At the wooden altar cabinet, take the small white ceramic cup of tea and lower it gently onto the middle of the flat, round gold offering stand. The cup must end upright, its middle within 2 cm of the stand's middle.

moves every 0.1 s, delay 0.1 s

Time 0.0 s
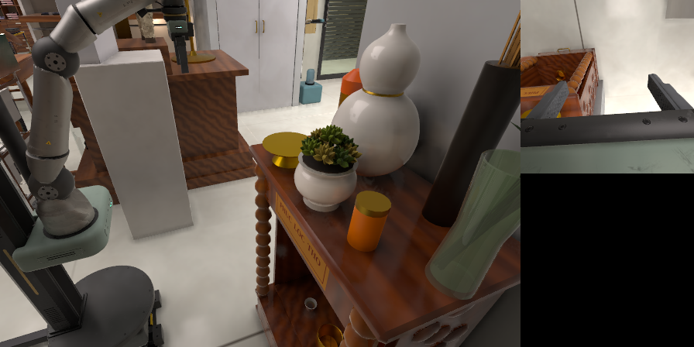C533 R439548474500600500466500594110e368533440

hold
R500501500
R500504500e500504500
R500508500e501509500
R500512500e501513500
R500515500e500516500
R500518500e500519500
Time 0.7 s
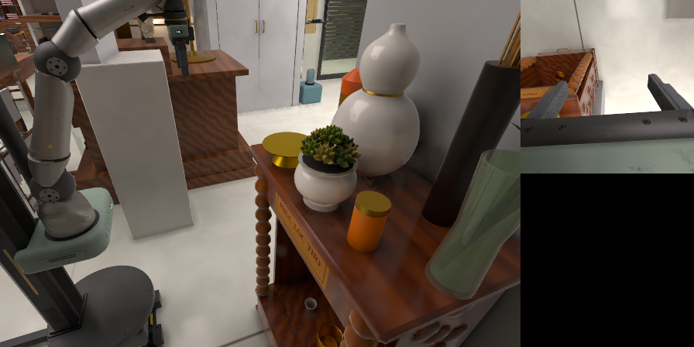C533 R439551474500600500466500594110e368537439

R500522500e499520500
R500525500e497519499
R500524500e497519499
R500522500e499519499
R500520500e500520500
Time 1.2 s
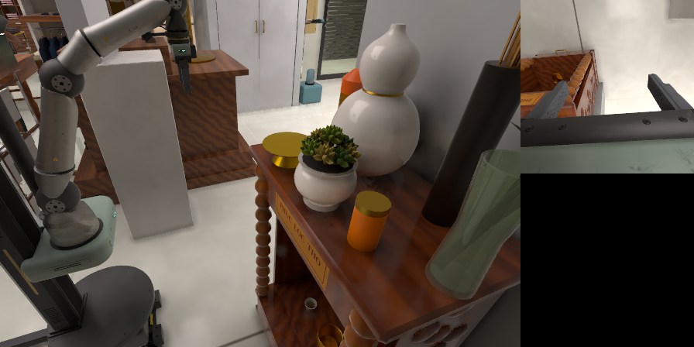C533 R439564474500600500466500594110e367547439

R500519500e500520500
R500518500e501520500
R500519500e500520500
R500521500e499520500
R500520500e500520500
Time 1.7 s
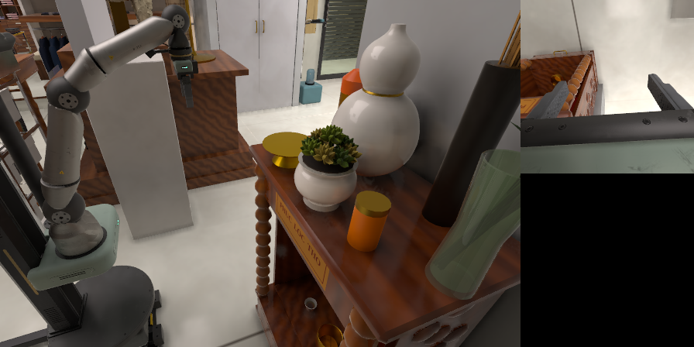C533 R439575474500600500466500594110e367559439

R500518500e501520500
R500520500e500519500
R500520500e499519500
R500519500e500519500
R500519500e500520500
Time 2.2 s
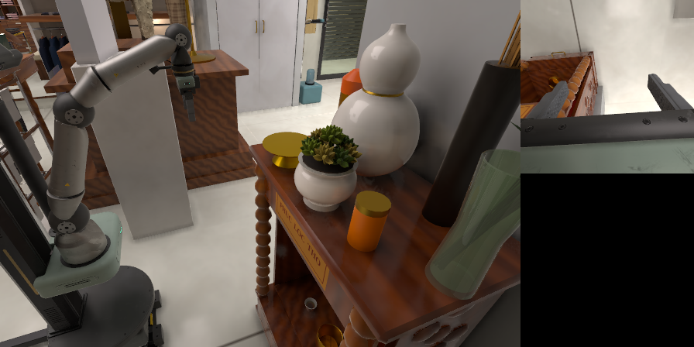C533 R439586474500600500466500594110e367569439

R500519500e501520500
R500520500e500520500
R500519500e500520500
R500518500e501520500
R500519499e500520500
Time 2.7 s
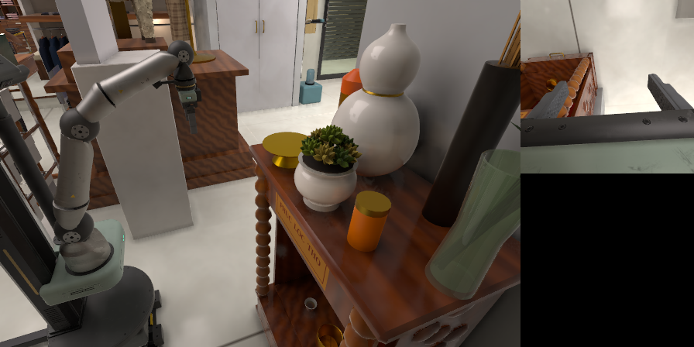C533 R439597474500600500466500594110e367581439

R500521500e499520500
R500520501e500520500
R500520500e500520500
R500520500e500520500
R500519500e500520500
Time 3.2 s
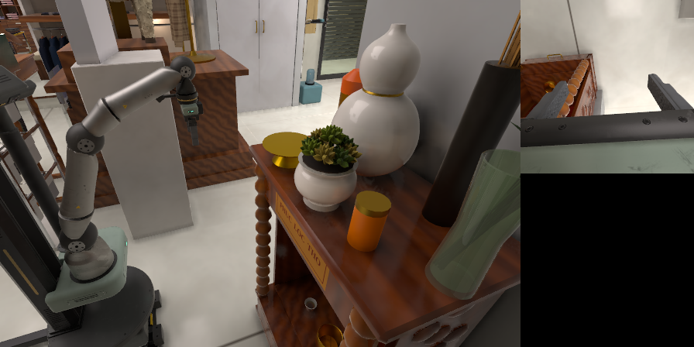C533 R439608474500600500466500594110e367592439

R500519500e501520500
R500520500e500520500
R500520500e500520500
R500519500e500520501
R500517500e502521501
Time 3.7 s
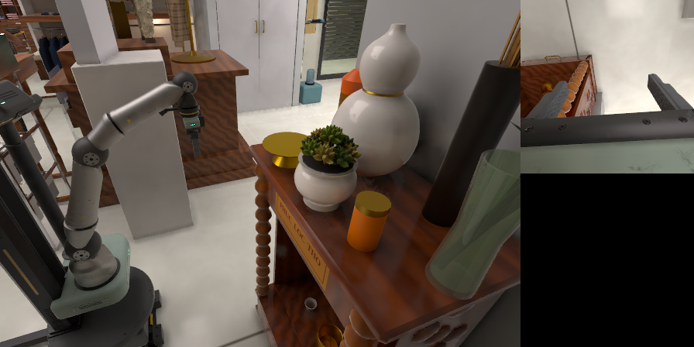C533 R439619474500600500466500594110e367603439

R500514500e504522502
R500511499e503516501
R500507500e501508500
hold
hold
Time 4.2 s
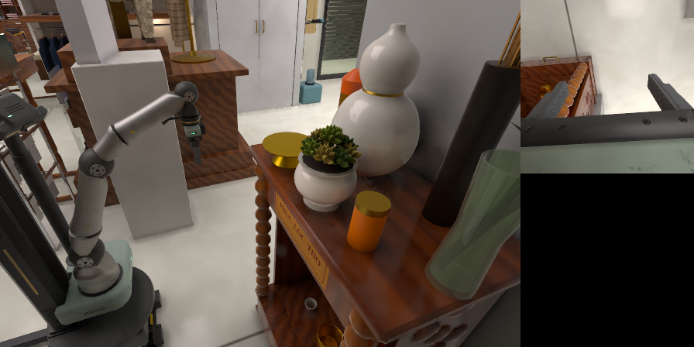C533 R439626474500600500466500594110e368612440

hold
hold
R502506497
R505512493
R509522488500500499500
R513531483500500498500
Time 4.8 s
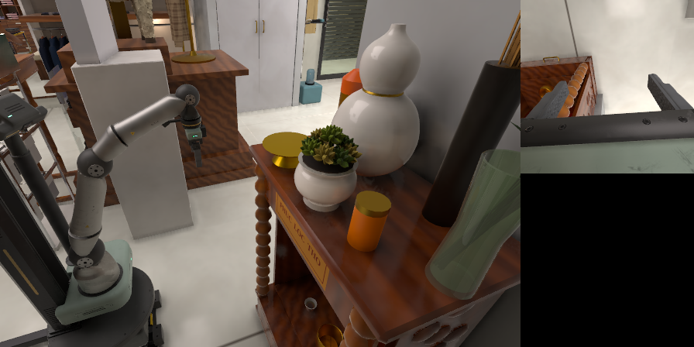C533 R440629473500600500466500594110e367612439

R517538479499500496500
R519542477499501495500
R519542476499501493500
R519542475498501492500
R520542476498501490500
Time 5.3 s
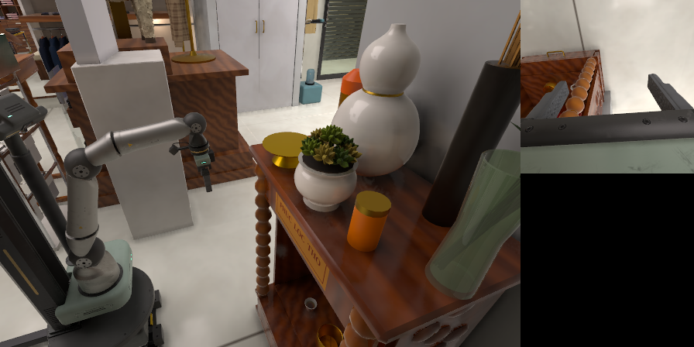C533 R449650461508600499467504594110e360609433

R521542476498501489500
R520541476498502489500
R520542476499502488500
R521541476499502487500
R521541476499503487496
